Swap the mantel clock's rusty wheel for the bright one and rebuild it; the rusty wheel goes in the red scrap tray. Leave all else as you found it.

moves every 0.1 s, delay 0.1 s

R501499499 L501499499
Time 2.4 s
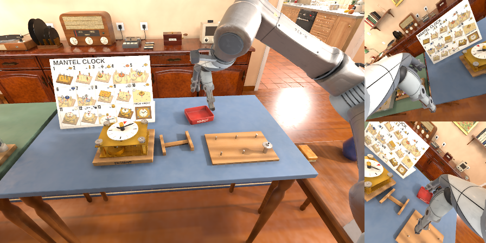C538 R518572369500600500472500596104t509490633i525612635m507613635r489613631e605552331 L384557329500600500528500404104t509510633i525388635m506387635r489387631e349551239

R501497499 L501497499
R501492499e499494501 L501492499e500494502
R500484499e499486501 L500484499e500486501
R500477498e499478501 L500477498e500479501
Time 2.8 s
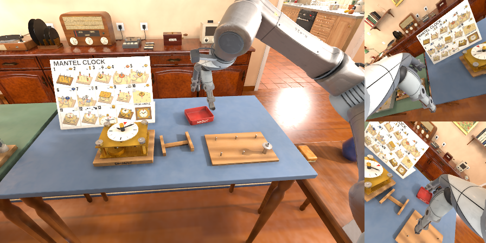C538 R518572369500600500472500596104t509490633i525612635m507613635r489613631e605554331 L384557329500600500528500404104t509510633i525388635m506387635r489387631e349553239

R501473498e498476501 L501472498e500476503
R501470499e498474501 L501469499e501474504
R501475500e498478501 L501474499e501478504
R501477499e498480501 L500478499e500480502
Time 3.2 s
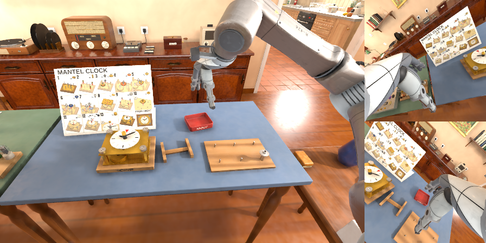C538 R518570368500600500472500596104t509490633i525612635m507613635r489613631e605553331 L384555329500600500528500404104t509510633i525388635m506387635r489387631e349552239

R500477499e499479501 L500478499e500480502
R500476499e499477501 L501476499e500478502
R501475499e499477501 L501475499e501477503
R501476499e499478501 L501476499e501478503
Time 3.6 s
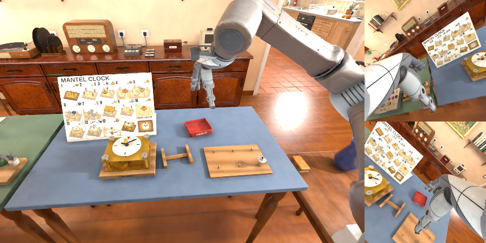C538 R518571369500600500472500596104t509490633i525612635m507613635r489613631e605553331 L384556328500600500528500404104t509510633i525388635m506387635r489387631e349552239

R501479499e499480501 L501479499e500480502
R500485499e500483500 L501485499e499484499
R500492499 L500492499
hold
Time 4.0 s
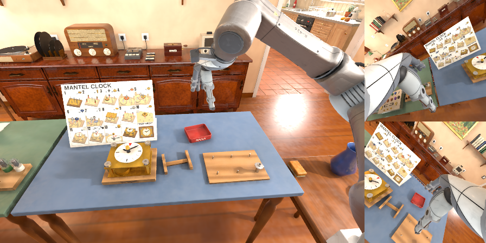C538 R518572369500600500472500596104t509490633i525612635m507613635r489613631e605553331 L384557329500600500528500404104t509510633i525388635m506387635r489387631e349552239

hold
L501498499
hold
hold
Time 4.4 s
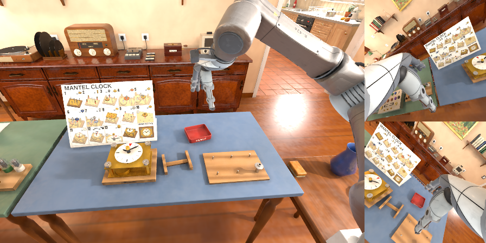C538 R518572369500600500472500596104t509490633i525612635m507613635r489613631e605552331 L384557328500600500528500404104t509510633i525388635m506387635r489387631e349551239

B505505495
B514515484
B526526471
B534534463
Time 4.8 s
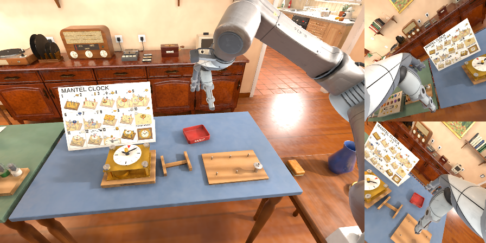C538 R517572369500600500472500596104t509490633i525612635m507613635r489613631e604552333 L384556329499600500528500404104t509510633i525388635m506387635r489387631e349551238

B538538460
B536536462
B529529468
B518518479
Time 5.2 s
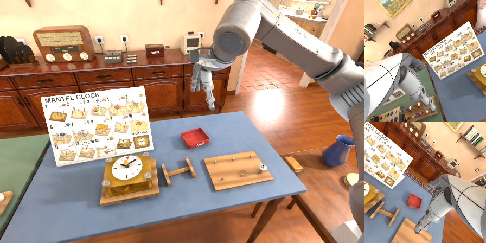C538 R518572368501600500472501596104t509490633i525612635m507613635r489613631e607552330 L384558329501600500528499404104t509510633i525388635m506387635r489387631e352551236

hold
R506498496
hold
hold
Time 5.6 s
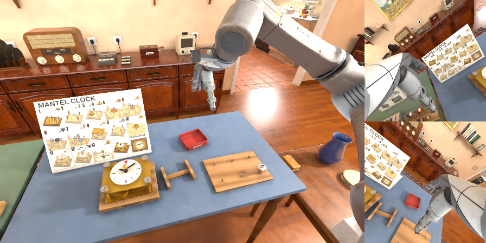C538 R518572368500600500472500596104t509490633i525612635m507613635r489613631e606552331 L385556328500600500528500404104t509510633i525388635m506387635r489387631e349551239

hold
hold
hold
hold
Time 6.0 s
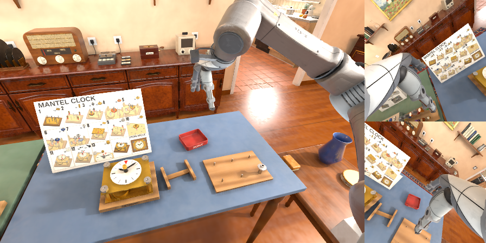C538 R518572368500600500472500596104t509490633i525612635m507613635r489613631e606552331 L384557329500600500528500404104t509510633i525388635m506387635r489387631e350551239

hold
hold
hold
R500500499
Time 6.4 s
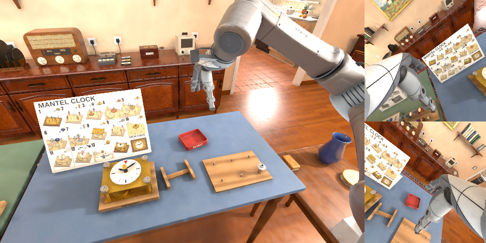C538 R518572368500600500472500596104t509490633i525612635m507613635r489613631e605552331 L384557329500600500528500404104t509510633i525388635m506387635r489387631e349551239

R499501496498501502500
R496502493496502504500e498500501
R494504490494504506500e498500501
R492506487492505508500e500502500
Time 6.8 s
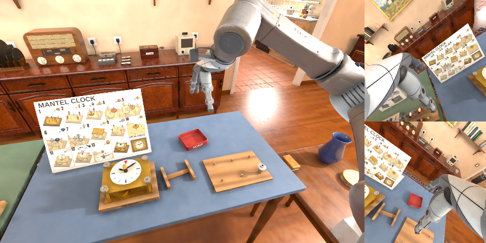C538 R516573367496600496474503597104t509490633i525612635m507613635r489613631e605552331 L384557328500600500528500404104t509510633i525388635m506387635r489387631e349551239

R489508484489507510500e500502500
R487509481485509512500e501501500 Le501500502
R485508477482511513500e500501500
R484508474479514514500e501501499 Le500504503
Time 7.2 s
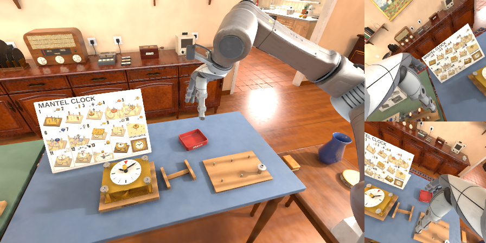C538 R510576359480596480484517597104t509490633i525612635m507613635r489613631e606552331 L384557328500600500528500404104t509510633i525388635m506387635r489387631e349551239

R483506472476516515500e501500499
R483505471473519515500e503503498 Le501503504
R483502471469523515500e503502498
R484501472465526513500e503504498 Le500501502
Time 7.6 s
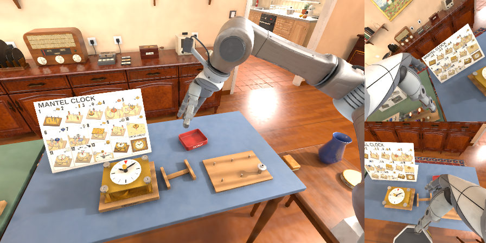C538 R502578347454578458501548588104t509490633i525612635m507613635r489613631e607551330 L384556329500600500528500404104t509510633i525388635m506387635r489387631e349550239

R484497473461529512500e503502498 Le500502502
R485496476458531509500e504504498
R486493480454534506500e503503498
R487492485451536503500e504502498
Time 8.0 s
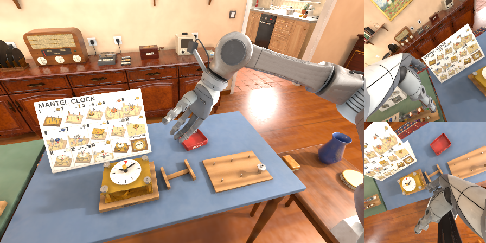C538 R494576336423541451520588543104t509490633i525612635m507613635r489613631e609553329 L384557328500600500528500404104t509510633i525388635m506387635r489387631e349551239

R488492490448538500500e504503498
R491492496445538497500e504504497 Le501501503
R489488502441539497500e504505497
R482474511439539503500e504505497 Le500500501
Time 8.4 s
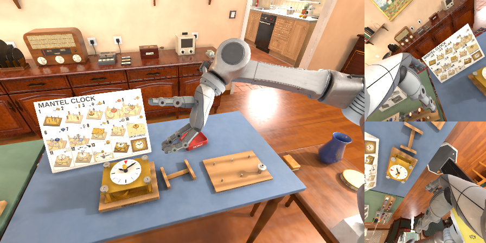C538 R488571335403514480521588458104t509490633i525612635m506613635r489613631e611552328 L384557329500600500528500404104t509510633i525388635m506387635r489387631e349550239

R476458523441538511500e503506498
R477454538445539515500e503508499
R485462552446539515500e503510498 Le501502504
R493475558449538513500e503510498
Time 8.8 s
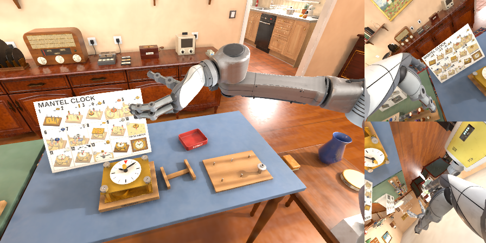C538 R478555349405505530473526407104t509490633i525612635m506613635r489613631e612553327 L384557329500600500528500404104t509510633i525388635m506387635r489387631e349550239

R495482557458535512500e498513501
R494484550471531511500e492515506
R494489540480528506500
R495503529482524499500e487518508
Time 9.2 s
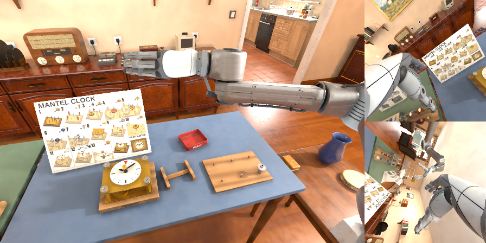C538 R476549373425518564434472431104t509490633i525612635m506613635r489613631e611556327 L384557328500600500528500404104t509510633i525388635m506387635r489387631e349551239

R498516520482520494500e486518508
R501535513478516489500e485517508
R504554508472514485500e486517507
R507570502466512483500e487516506
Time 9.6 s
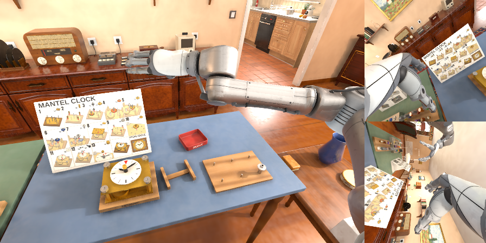C538 R476560382447546572415464461104t509490633i525612635m506613635r489613631e606562330 L384557328500600500528500404104t509510633i525388635m506387635r489387631e349551239

R510575494464511482500e489513505
R512570484466509482500e489511505
R513561477469506483500e491508504
R513552472472503484500e490508504
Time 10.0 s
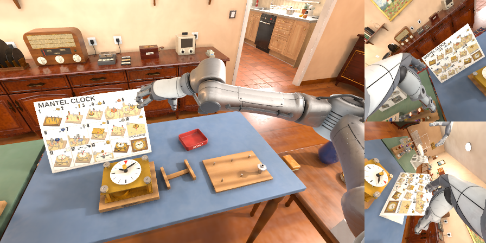C538 R481592377472585544404474490104t509490633i525612635m506613635r489613631e602568332 L384557328500600500528500404104t509510633i525388635m506387635r489387631e349551239

R513543471475502485500e490506504
R512534471479501487500e491508503
R511526474483500489500e492505503
R509519479487499491500e493503503
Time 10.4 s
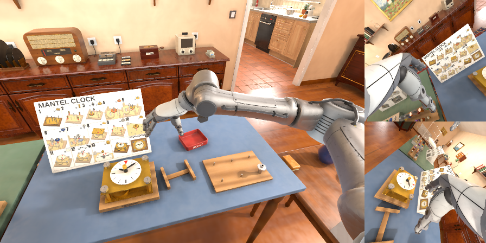C538 R487610364491599513400491499104t509490633i525612635m506613635r489613631e599571333 L384557328500600500528500404104t509510633i525388635m506387635r489387631e349551239

R507512484490499493500e493503503
R505506489494500496500
R503502494497500498500
hold
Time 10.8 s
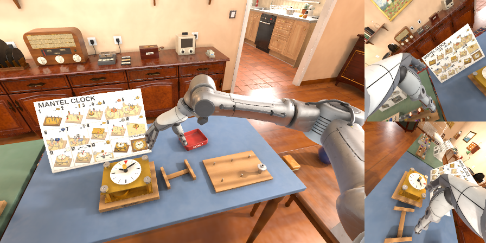C538 R490615358500600501400500498104t509490633i525612635m506613635r489613631e598572333 L384557328500600500528500404104t509510633i525388635m506387635r489387631e349551239

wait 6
R501499499
Li498500500m499509500r500502500
Li496500500m499532493r499527500
Li493500500m499556471r499558481
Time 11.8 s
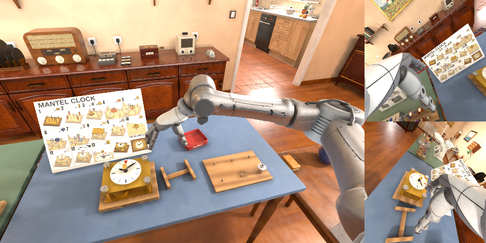C538 R490615358500600500400500498104t509490633i525612635m506613635r489613631e598572333 L384557328500600500528500404104t509510633i524388635m506389635r489387631e349551239

Li493500500m501551453r500563454
Lm502531455r501538446
Lr502513464
R501499499 Lm500503490
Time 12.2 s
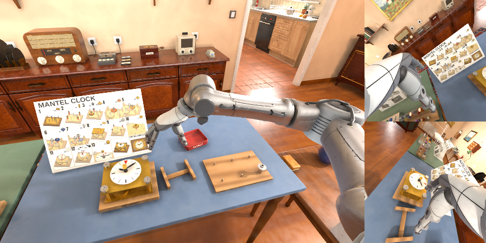C538 R490615358500600500400500498104t509490633i525612635m506613635r489613631e598572333 L384557328500600500528500404075t509510633i517388634m506450591r488455589e349551239

Lr501501493
hold
Rm500499500
Ri498500500m499487501r500493501
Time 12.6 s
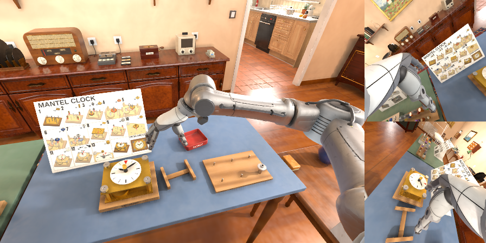C538 R490615358500600500400500498104t509490633i525612635m506613635r489613631e598572333 L384557328500600500528500404073t509510633i516388634m506453581r490457572e349551239

Ri495500500m499454486r499465497
Ri493500500m500439460r499435471
Ri494500499m501453451r500442448
Rm501480464r500469446
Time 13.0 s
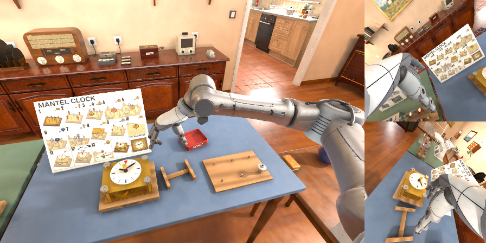C538 R490615358500600500400500498083t509490633i520612635m505567620r489574626e598572333 L384557328500600500528500404073t509510633i516388634m506453581r490457572e349551239

Rm501496485r501493472
Rm500499493
Rm500500495r501500496
hold
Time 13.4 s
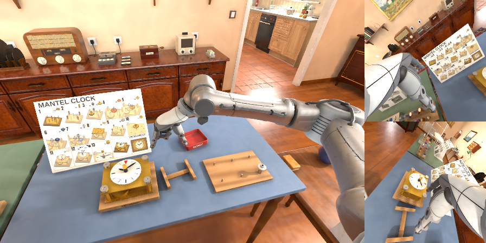C538 R490615358500600500400500498071t509490633i517608636m507547584r489543576e598572333 L384557328500600500528500404073t509510633i516388634m506453581r490457572e349551239

hold
R496493494500508500500t500503501i499501500 L512493499500508500500t500497501i500506502
R492489489500518500500t501507501i499498500 L525489500500518500500t501493501i500510502
R488497485500532500500t502510501i500494500 L539499501501534500500t501490501i500512501
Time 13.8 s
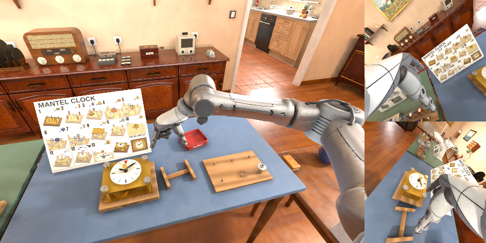C538 R489614357500600500400500502071t509490633i517608636m506547580r489543572e598572333 L386556328500600500524500403072t509510633i516389634m506453581r490457572e349551239

R485508483501545501500t502511500i500491500 L549514503501548500500t502489500i500511500
R483515482501552501500t501509500i500490500 L554523503500555500500t501491499i500509499
R482516482502554501500t502509500i500490500 L555526504500557499500t501491500i500509500
R483517482502554501500t501509500i500490500 L555526504500557498500t501491500i500510500
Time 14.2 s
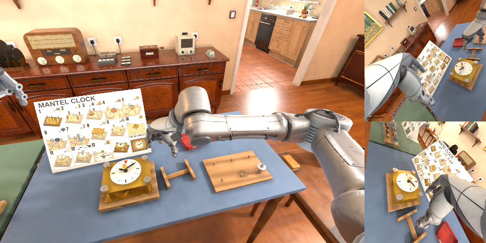C538 R483615351500600500418500557053t511503634i516598636m506547580r489543571e592581334 L404560330499600500464500407052t511497634i516404635m506453581r490457572e351557247

R483517482502553501500t502510500i500490500 L554526503500556498500t502490500i500511500
R485516483502548500500t502509500i500490500e434518505 L548525502500551498500t502490500i500511500
R486515484501544498500t501509500i500490500e439486513 L542526502500546498500t502490500i500506500
R488514486501538498500t501508500i500495500e448452521 L535532501500546499500t501492500i500505500
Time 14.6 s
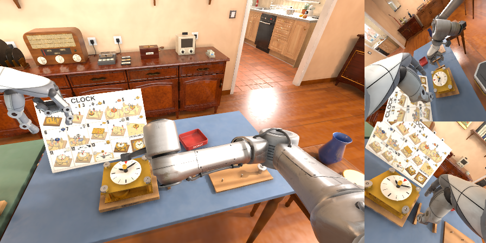C538 R476623344498600501478498597035t513514634i516586636m506547580r489543571e568595335 L425571331500600500409500459034t513485634i516417635m506453581r490457572e360567263

R490516488501532498500t501507500i500494500e454444519 L526544501500550499500t501493500i500504500
R495514492501523498500t500501500i501492499e465459511 L517553501500554499500t500492498i501515497m500499499r500499499e525509529
R498508496t501520495i503473493m500500498r500501498e481481504 L509558500500556499500t500502500i500501500m500499500r500499500e517487524
R501501499500503499500t500500499i500499500m500501500r500501500e494493501 L503557500500555500500t500501500i500499500e516474525
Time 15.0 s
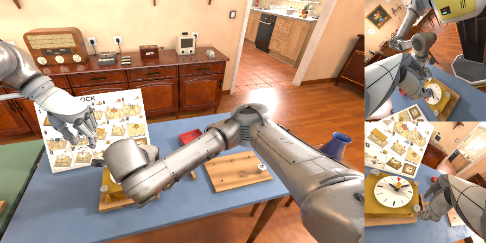C538 R472629340500600504524496597023t514522634i517577636m506547580r489543571e549578342 L436589332502600499405502530020t514475634i517425635m506453580r490457571e371575277

Rt500502500i499502501m500500501 L502557499500555500500t500493499i500505499m500500499r499500500e522474529
Rt499493502i498514503r500499501 L501555500500554500500t502472492i503527491m500500497r500500497e527477530
L501551500500550500500t500500501i499498501m500501500r500501500e530479530
L501544499500541501500m500500502r500500501e527485524
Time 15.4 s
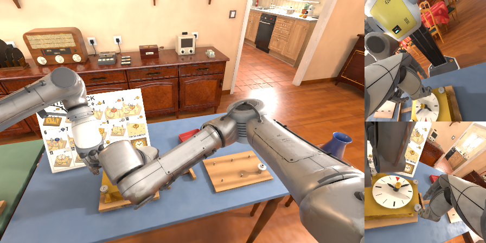C538 R472630340501600504527496596017t515526634i517573635m506547580r489544571e548576342 L437614332502600497454504589007t516467632i517435633m507453579r489456571e379565287

Rt500499500 L500536499501528501500m500500502e520490517
L500524499501517501500e514495511
L501511499i500498500
hold
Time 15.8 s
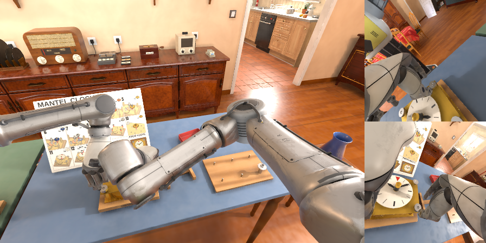C538 R472629340501600504526496596020t514525634i516576636m506547581r489543571e547576342 L436629331500600496497504600020t514475634i516425636m507453580r489456572e387560294

hold
hold
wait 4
L501498498
hold
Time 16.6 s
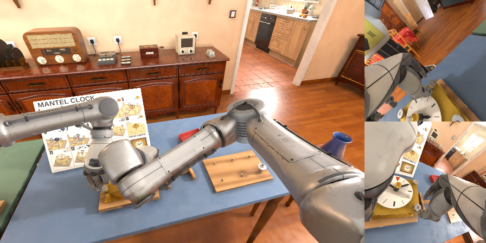C538 R472629340501600504526496596020t514525634i516576636m506547581r489543571e548576342 L437630332500600497498503600021t514475634i516424636m507453580r489456572e387560295

hold
hold
R500507498e498495501 L500508498e504499501
R500515497e496490501 L500516497e504498503
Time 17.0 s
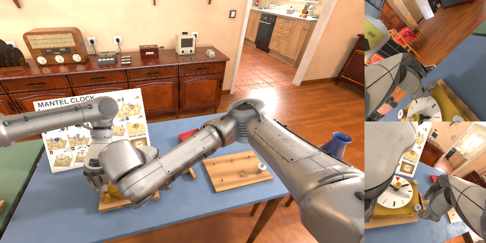C538 R472630340501600504526496596020t514525634i516576636m506547581r489543571e548576342 L437630331500600497498503600021t514475634i516424636m507453580r489456572e387560295

R500518497e495488502 L500518497e504502502
R500515497e495488502 L500514497e503506501
R500508498e496493501 L500508498
Re500496501 L500502499
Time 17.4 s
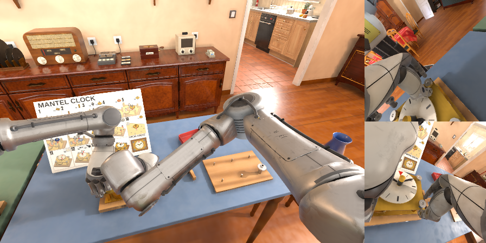C538 R471637339501600504526496596020t514525634i516577636m506547581r489543571e545573343 L436637330500600496498504600021t514475634i516424636m507453580r489456572e388561295

hold
hold
Rt500501500i500498500e500495501 Lt501497500i500503500
Rt501505500i500494500e498492501 L501499499500501499500t501494500i500506500
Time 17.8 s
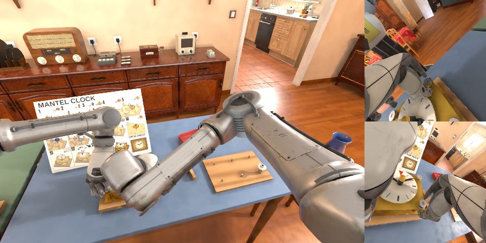C538 R471637339501600504526496596020t514525634i516576636m506547581r489543571e545571343 L436637331500600497498503600021t514475634i516424636m507453580r489456572e388561295

Rt501508501e496489501 Lt501494500
Rt501506501i500494500 L501499499500500500500t501494500i500506500
Rt501504500i500494500e499493501 Lt501495500i500505500
Ri500498499 Lt500498499i500503499
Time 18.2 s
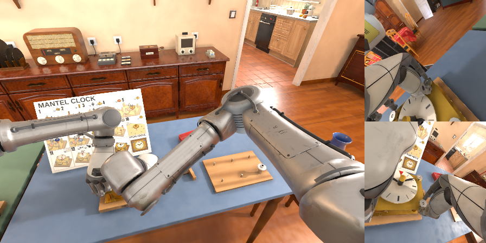C538 R471637339501600504526496596011t515532635i517570636m507547580r489543571e544568343 L436637331500600496499504600011t515469635i517430636m507453580r489456572e388561295

Rt501507498i501493498m500500499r500501499 Lt501493498i501508498m500500499r500500499
R501499499500496500500t501514496i501487496m500500496r500500497 L500499499500496500500t501487496i502514496m500500496r500500497
R501499499500476500500t502518495i503483495r500500497 L500499499500476500500t501483495i502517494
R501499499499454500500t501518495m500500496r500500497 L500499499501453500500t501484495m500500497r500500497e475500481
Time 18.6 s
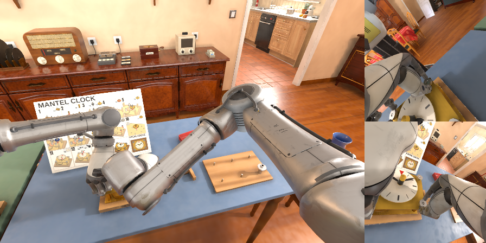C538 R471637339501600504521496598008t516533634i516568635m507547578r489543569e544567343 L437638330500600496494504600008t516467634i517433635m507453578r489456570e388561295

R501499499499441501500t502517495i503484495m500500497r500500497 L500499499500441500500t502483495i503517494m500500497r500500497
R501499499500438501500t502517495m500500497r500500497 L500499499500439499500t502483495i503516495m500500497r500500497
R501499499500438501500t501517495m500500497r500500497e556480496 L499499499500438499500t501483495m500500497r500500497e461494460
R501499499499438501500t502517495m500500497r500501497 L499499498501438499500t501482495m500500497r500499497
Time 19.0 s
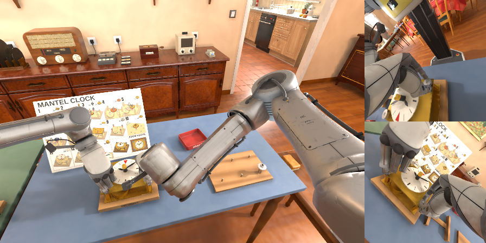C538 R471637339499600503443497582007t516534634i517568635m507547574r490543566e563559344 L436637331502600498423503563008t516467634i517433635m507453574r489456566e375561284

R501499499499439501500t501517495m500500497r500501497e527465495 L499499498501440499500t502482495m500500497r500499497
R501500498499442502500t501516495m500500497r500501497 L499500498501442499500t502483495m500500497r500499497
R501499498498451502500t501516495m500500497 L499500498501451498500t502483495m500500497r500499497e484474474
R501499499498462501500t501516495m500501497r500501498 L499499498502462498500t502483495m500499497
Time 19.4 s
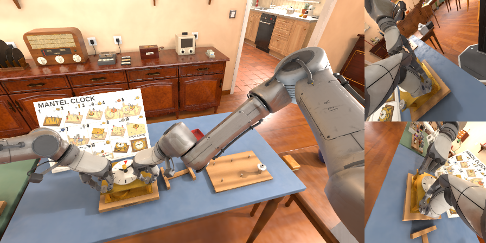C538 R471638339497600502401497512007t516535634i517568635m507547570r489545562e574545343 L436638331502600500401502484008t516467634i517433635m507453570r489455562e361554268

R500499499499468501500t501516495i502483494 L500500498501468499500t502483495r500499499
R500499499499469500500t501516495m500501499r499502499e454467496 L501500497501469499500t502484495r500499499
R500499499499466500500t501516495 L502500496501465499500t502484495
R500499499500461499500t501516495 L502500497501460499500t502483495
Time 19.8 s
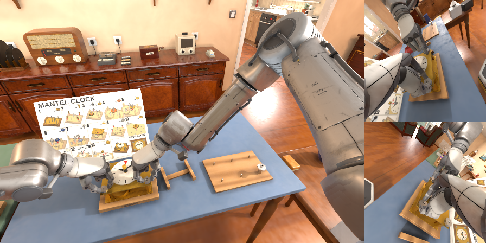C538 R471638339496600499407496465008t516534634i516568635m507548568r489546560e559528342 L436638331502600501419502441008t516467634i517433635m507452568r489454560e357550261

R499498498500456500500t501516495e455503498 L502500497501455500500t502483495e496556483
R500498498500448500500t501517495e464525503 L502500498502448500500t502483495
R501499498499442499500t501518494i502485495e469543506 L503500499502442500500t501484495
R501499499500439498500t501518494e467548504 L503500499501438500500t502484495
